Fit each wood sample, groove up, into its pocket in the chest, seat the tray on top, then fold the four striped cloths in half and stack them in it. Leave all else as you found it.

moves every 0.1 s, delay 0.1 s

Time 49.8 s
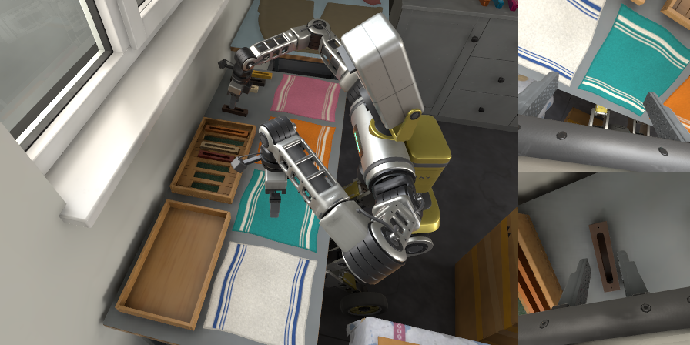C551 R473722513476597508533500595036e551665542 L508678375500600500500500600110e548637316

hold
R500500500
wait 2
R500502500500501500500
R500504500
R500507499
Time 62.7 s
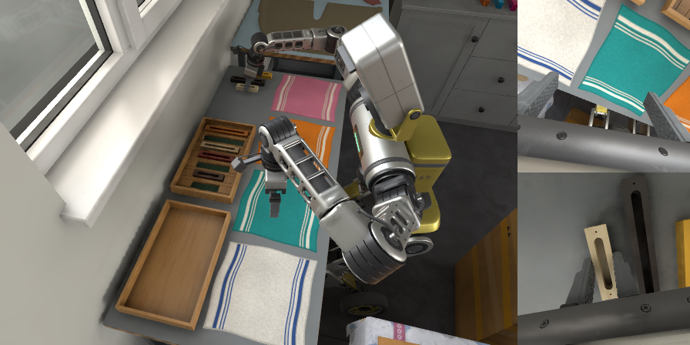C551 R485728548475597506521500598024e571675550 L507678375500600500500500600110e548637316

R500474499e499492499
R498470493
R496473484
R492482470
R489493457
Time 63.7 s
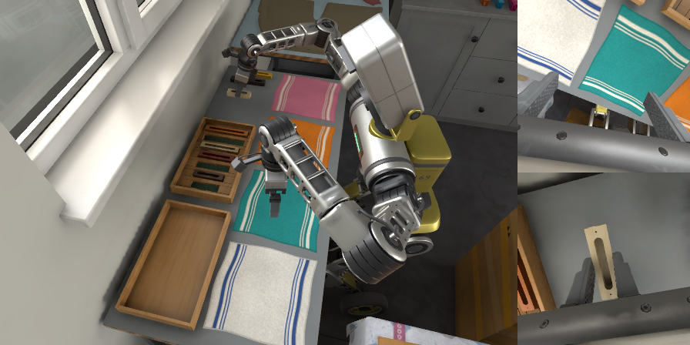C551 R477714515475597506521499598024e555664544 L507678375500600500500500600110e548637316

R487500451
R487500451
R487500451499500500500
R487499451
R487500451
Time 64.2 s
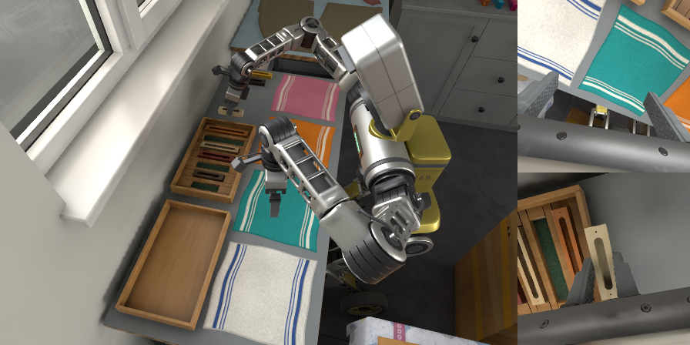C551 R470714489476597506522500598024e539658532 L507678375500600500500500600110e548637316

R487500450e472489469
R487500450
R487499451
R487500451
R487500451
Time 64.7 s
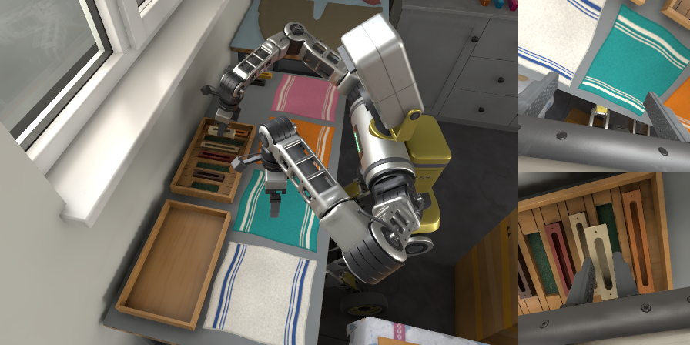C551 R464714462476597506522500598024e524655513 L507678375500600500500500600110e548637316

R487500451
R487500451500501501500
R487500451
R487499451
R487500451
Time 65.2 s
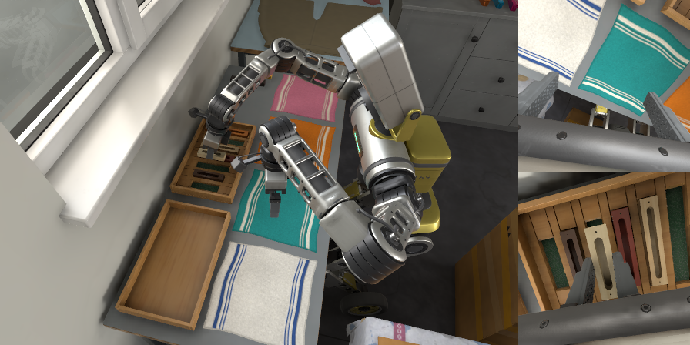C551 R457714436475597506523500597024e515656489 L508678375500600500500500600110e548637316

R488504453
R490508458
R493515474
R497520489
R499518499
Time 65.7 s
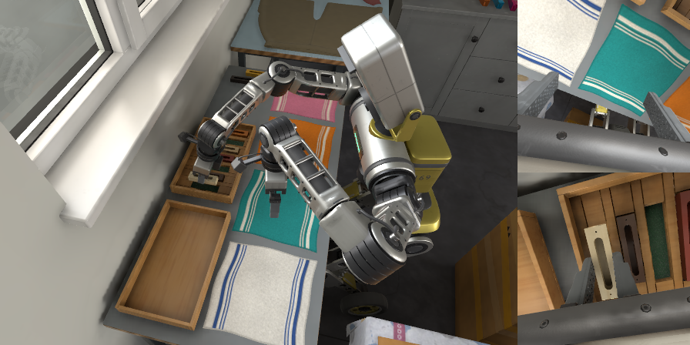C551 R453720418475597506523500597024e512662470 L507678375500600500500500600110e548637316

R500512500
hold
R500502500
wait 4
R500501500
R499503500
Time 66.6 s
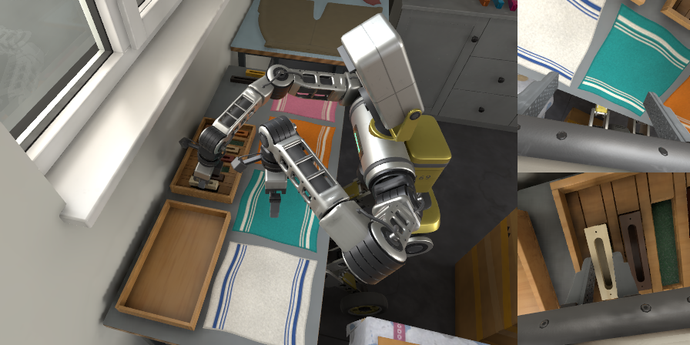C551 R453723418475597506523500597024e512663470 L507678375500600500500500600110e548637316

R499505500
R500505500
R500504500
R500504500
R500504500
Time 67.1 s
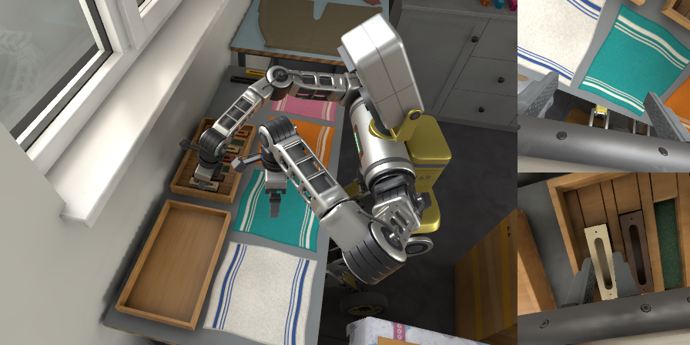C551 R452725418475597506523500597024e512665470 L508678375500600500500500600110e548637316

R500504500
R500504500
R500504500
hold
R500502500
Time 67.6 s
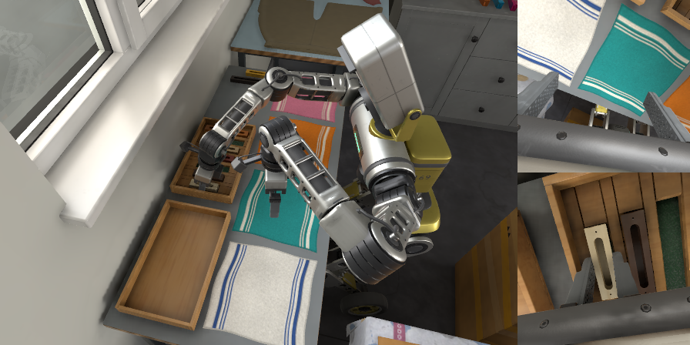C551 R452727418475597506523500597024e512666470 L508678375500600500500500600110e548637316

hold
hold
R500500500
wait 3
R500500500500500500510
R500500500500500500508
hold
hold
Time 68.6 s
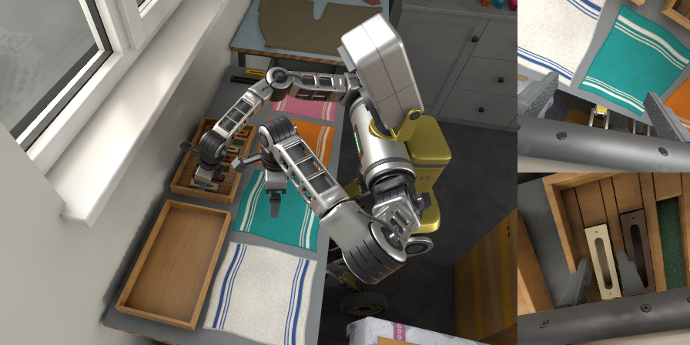C551 R452727418475597506523500597032e512665470 L507678375500600500500500600110e548637316

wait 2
R500497500
R500491501
R500481502
R502475506500500500504
R505479521
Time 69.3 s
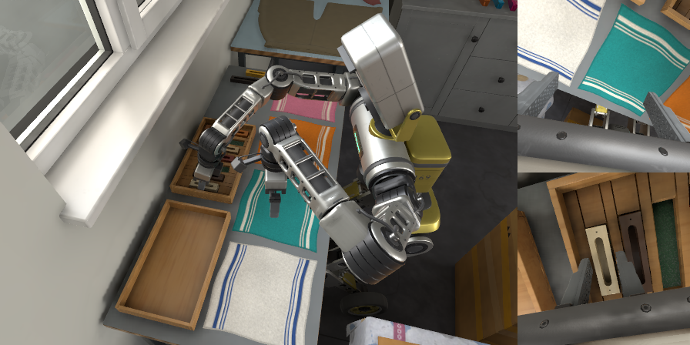C551 R453723419475597506523500597032e512664471 L507678375500600500500500600110e548637316

R508487537
R511495547
R512499549
R512500550
R512500550
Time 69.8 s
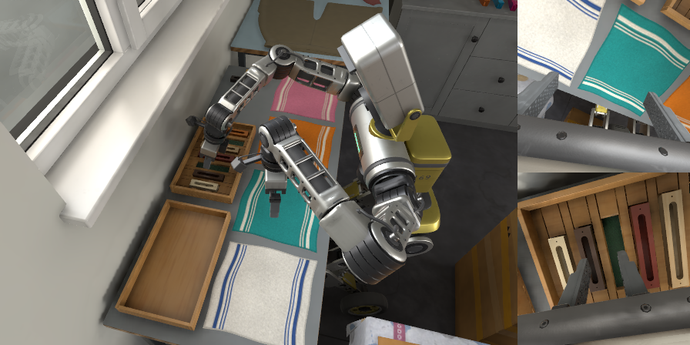C551 R457717437475597506523500597036e515658491 L508678375500600500500500600110e548637316

R513501550
R512501549
R512500549
R512500550e525500538
R512500550
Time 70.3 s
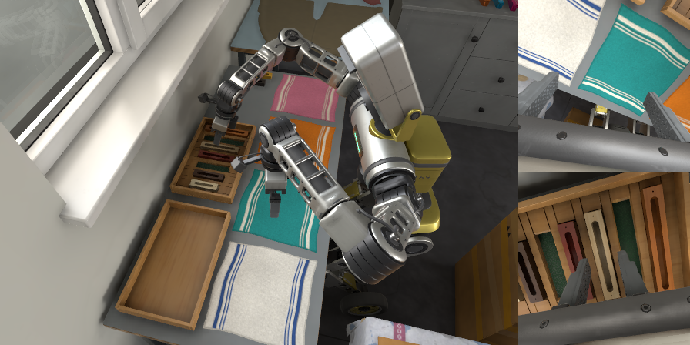C551 R464717466475597506523500597036e527658519 L507678375500600500500500600110e548637316

R512500549
R512501550
R512500550
R512500550
R512500550500500500500
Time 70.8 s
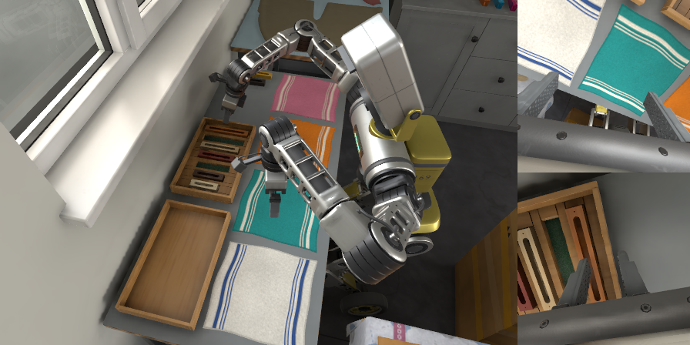C551 R470717493475597506523500597036e542662536 L508678375500600500500500600110e548637316

R513501550
R513500549e530508518
R512500549e529506515
R511500549
R512501550
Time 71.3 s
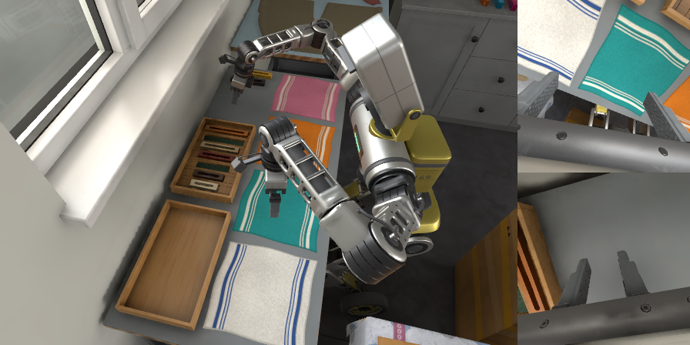C551 R476717517475597505523500597036e555666544 L508678375500600500500500600110e548637316

R512501550
R512500550500499500500
R512500550
R512500550
R512502547
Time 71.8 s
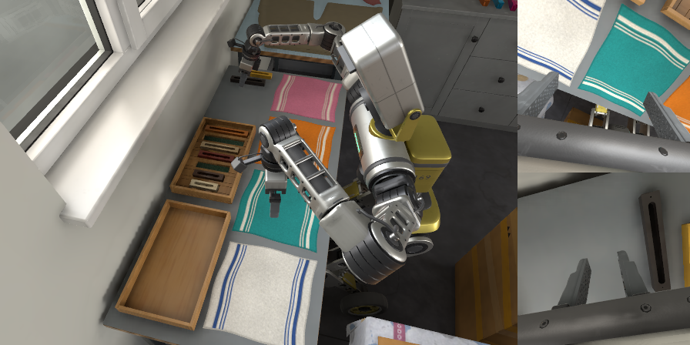C551 R482717547475597505522501598036e569672549 L508678375500600500500500600110e548637316

R509508536
R506515524
R503515512
R501511504
hold
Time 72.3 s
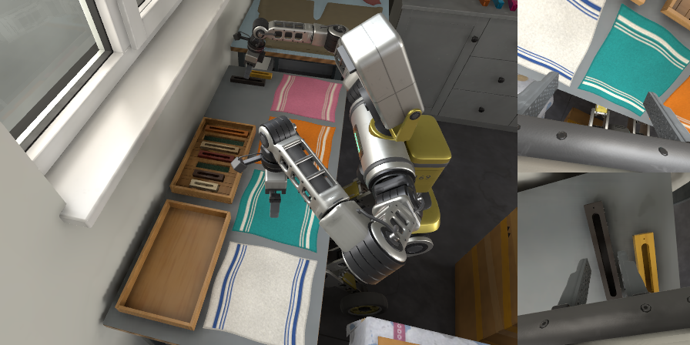C551 R486723561475597505522501598036e571674550 L507678375500600500500500600110e548637316

hold
R500500499
hold
R500501500
R500503500
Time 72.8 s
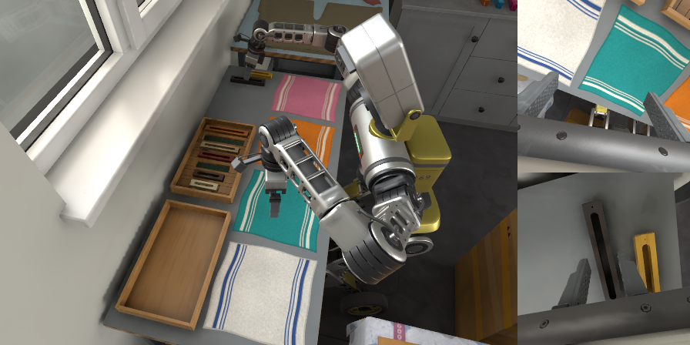C551 R486723561475597505522501598036e571675550 L507678375500600500500500600110e548637316

R499506500
R499510499
R499512499
R500511500
R500508500501500500500
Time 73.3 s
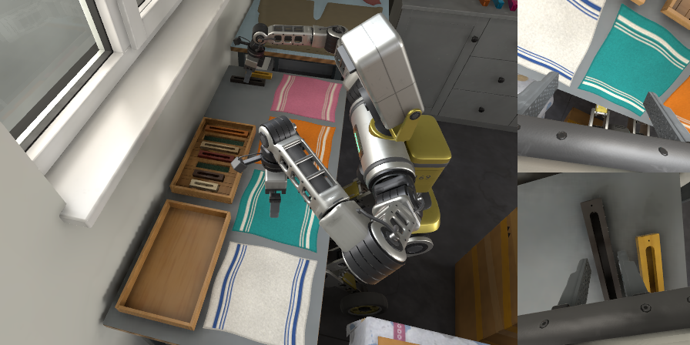C551 R485727560475597505522500598036e571675550 L507678375500600500500500600110e548637316

R500504500
hold
hold
R500500500500500500464
hold
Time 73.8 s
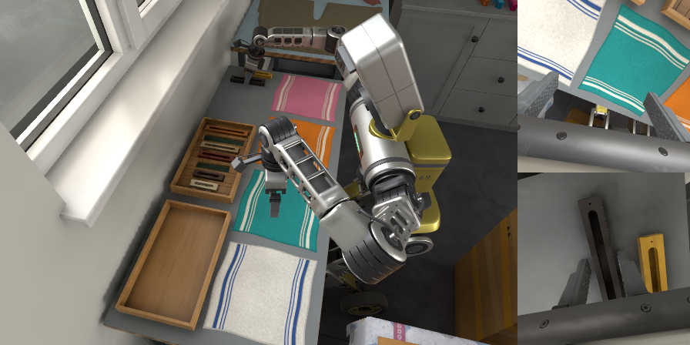C551 R485729561475597506522500598028e571675550 L507678375500600500500500600110e548637316

hold
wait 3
R500495500
R500489500
R500480500
R499473499
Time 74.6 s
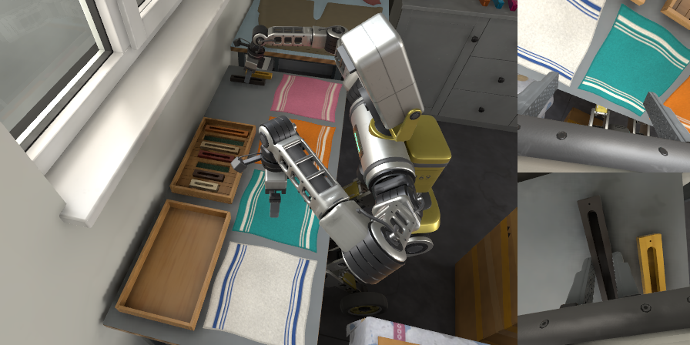C551 R485727560475597506522500598024e571675550 L507678375500600500500500600110e548637316

R498470492
R496472483
R493482469e492489497
R489493457e489491497
R488499450e486492496
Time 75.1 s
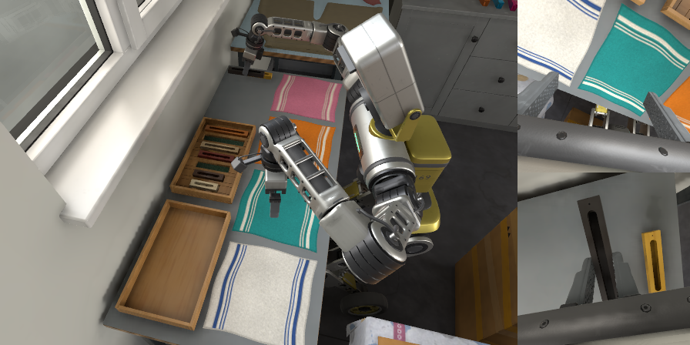C551 R483714551475597506522499598024e568671549 L508678375500600500500500600110e548637316

R488501449e484492495
R488500449499500500500e481489493
R488500449
R488500449
R488500449
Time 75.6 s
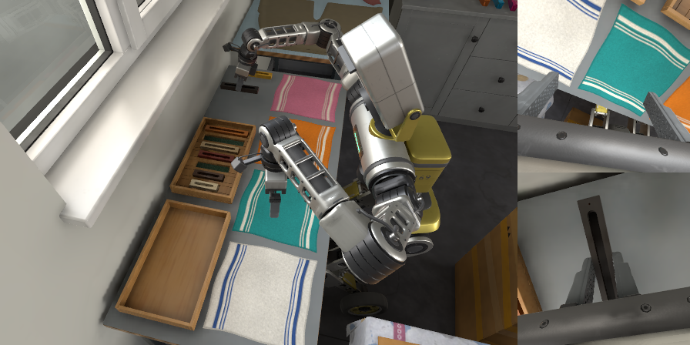C551 R478714526475597506522500598024e559667546 L507678375500600500500500600110e548637316

R488500450
R488500450
R488500450
R488499449e470487476
R488499450500501500500
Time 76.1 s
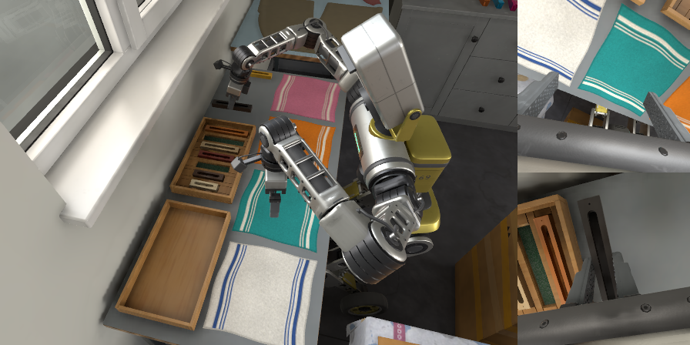C551 R471714496475597506522500598024e541660535 L507678375500600500500500600110e548637316

R487500450
R488504452
R490507457
R494514472
R497520488
